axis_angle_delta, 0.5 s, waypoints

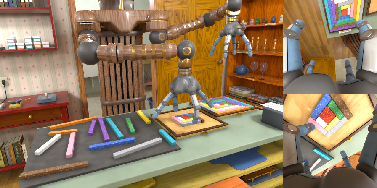R 720 93 76, 0 0 -100, 100 3 0, 133, tips 0 -77 179, 146 0 158, 0 76 179, -145 0 158. L 465 553 297, 0 0 -100, 57 -82 0, 195, tips 0 110 179, 110 0 179, 0 -110 179, -110 0 179. Camera 1461 -349 418, -91 30 -27, 32 95 -4

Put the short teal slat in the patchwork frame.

right position: 5.6 -10.6 -1.8; rotation: -0.17 -0.01 -0.99 1.0; gripper: 13.4; thumb: 0.0 0.0 0.0; index: 0.1 0.0 0.0; middle: 0.0 0.0 0.0; ring: -0.1 0.0 0.0
left position: 0.0 0.0 0.0
